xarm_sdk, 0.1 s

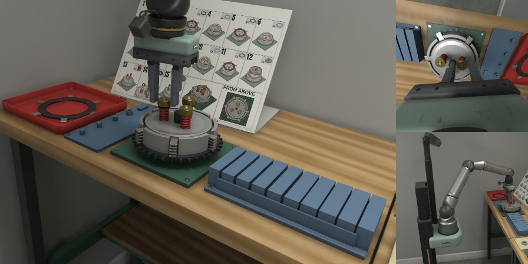R 580 203 109, 0 0 -100, -22 98 0, 32. Camera 23 -223 372, 77 48 -43, 55 -83 7
arm.set_servo_cartesian([579.5, 203.4, 108.7, -180.0, 0.0, -167.3])
arm.set_gripper_position(248)

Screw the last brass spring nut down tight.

arm.set_servo_cartesian([579.5, 203.5, 108.7, -180.0, 0.0, -154.8])
arm.set_gripper_position(295)
